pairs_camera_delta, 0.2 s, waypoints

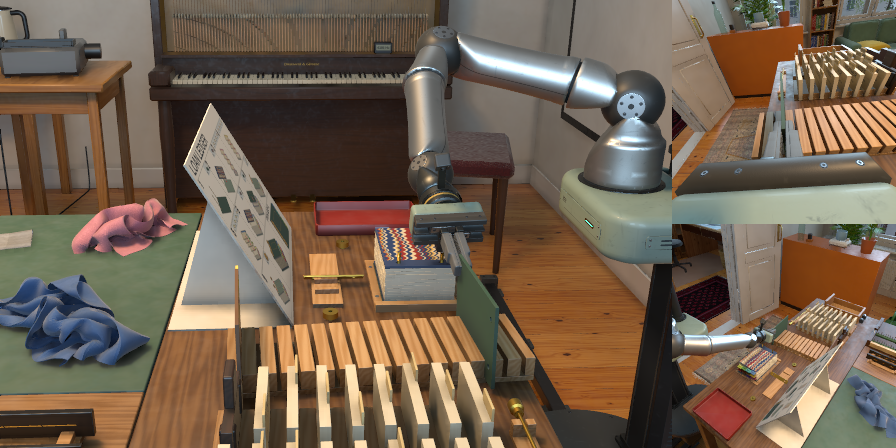R 185 62 1142, 11 65 -75, -99 5 -10, 4. Base. Camera 575, 1 -94 -35

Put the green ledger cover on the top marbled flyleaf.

position x=-25 y=+0 z=-2 rotation rx=-0.3 ry=+0.1 rz=+0.9 grip=-4 | base forward=+0 left=+0 turn_left=+0.0
